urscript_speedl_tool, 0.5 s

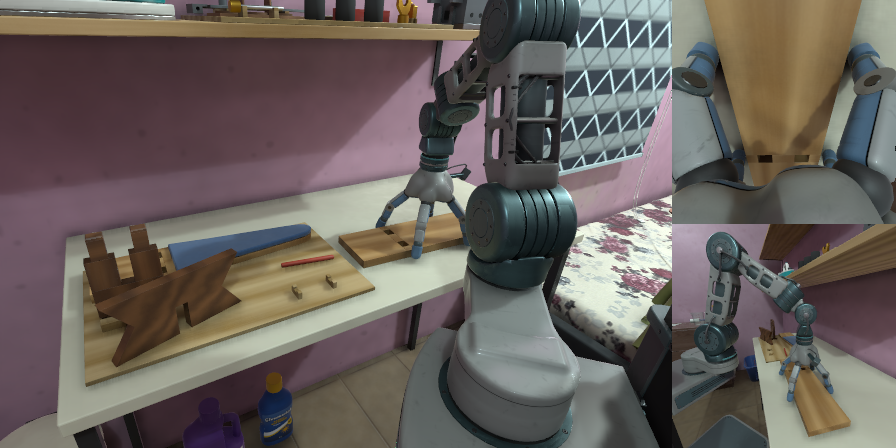R 216 433 816, -1 100 -1, -33 -2 -95, 160, tips 0 -103 152, 102 0 152, 0 102 152, -102 0 152. Base. Camera 447, 1 45 89, 100 -3 0

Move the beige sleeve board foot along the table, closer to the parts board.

speedl(in_tool([0.000, 0.000, 0.000, 0.00, 0.00, 0.00]), a=5)
rq_move(16)
set_thumb([0.000, 0.074, 0.018])
set_index([-0.097, 0.000, 0.013])
set_middle([0.000, -0.096, 0.014])
set_ring([0.098, 0.000, 0.013])
set_base([0.000, 0.000, 0.000])
